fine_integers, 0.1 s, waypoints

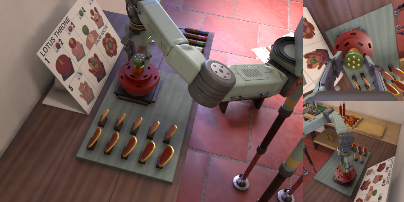R 715 -2 177, 0 0 -100, -93 36 0, 60. Base. Camera 486 835 971, 13 -63 -76, -97 -26 5
71496,-153,17666,17748,-25898,19,6039,0,0,0

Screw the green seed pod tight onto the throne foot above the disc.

71538,-157,17675,25381,-18519,-9,6043,30,-6,-1
